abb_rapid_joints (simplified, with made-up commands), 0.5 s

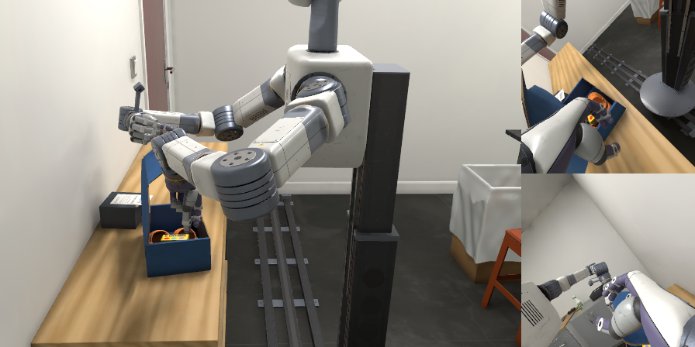R joints 47 28 -41 76 141 -89 -4, 460 -65 343, -89 45 -10, 42 88 24, 36, tips 15 21 124, 24 72 126, 6 72 125, -10 40 66, -21 39 60. L joints 70 64 -84 127 91 -64 -38, 366 182 178, 2 19 -98, 13 97 19, 35, tips 15 -22 125, 24 -72 125, 6 -72 125, -10 -40 66, -21 -39 60. Torso joints 795. Base. Camera 218 1297 730, -2 -94 -35, -100 1 1
T_ROB_R: MoveAbsJ [46.8,28.1,-40.8,76.3,140.8,-89.3,-4.0], v10, fine, tool0;
T_ROB_R: g_MoveTo 35.7;
T_ROB_R: Set_thumb [15.3,21.4,124.5];
T_ROB_R: Set_index [24.1,72.3,125.8];
T_ROB_R: Set_middle [6.5,72.1,125.0];
T_ROB_R: Set_ring [-9.8,40.0,65.8];
T_ROB_R: Set_little [-21.5,39.1,59.8];
T_ROB_L: MoveAbsJ [70.2,63.6,-84.5,126.8,91.5,-64.5,-38.3], v10, fine, tool0;
T_ROB_L: g_MoveTo 35.0;
T_ROB_L: Set_thumb [14.9,-22.1,124.7];
T_ROB_L: Set_index [23.5,-72.2,125.2];
T_ROB_L: Set_middle [6.2,-71.9,125.3];
T_ROB_L: Set_ring [-10.1,-40.0,66.2];
T_ROB_L: Set_little [-21.3,-39.1,59.6];
Set_torso [795.0];
Set_base [0.0,0.0,0.0];

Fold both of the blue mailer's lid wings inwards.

T_ROB_R: MoveAbsJ [54.9,28.9,-50.4,75.1,135.8,-87.7,13.5], v80, fine, tool0;
T_ROB_R: Set_thumb [15.4,21.3,124.5];
T_ROB_R: Set_index [24.1,72.2,125.8];
T_ROB_R: Set_middle [6.5,72.2,125.0];
T_ROB_R: Set_ring [-9.9,40.1,66.2];
T_ROB_R: Set_little [-21.3,39.1,60.2];
T_ROB_L: MoveAbsJ [71.4,64.6,-83.0,126.5,92.6,-65.0,-44.1], v50, fine, tool0;
T_ROB_L: g_MoveTo 35.2;
T_ROB_L: Set_thumb [15.1,-21.8,125.0];
T_ROB_L: Set_index [23.5,-72.4,125.2];
T_ROB_L: Set_middle [6.1,-72.4,124.9];
T_ROB_L: Set_ring [-10.4,-40.1,66.6];
T_ROB_L: Set_little [-20.9,-39.0,60.4];
Set_base [0.0,0.2,0.0];
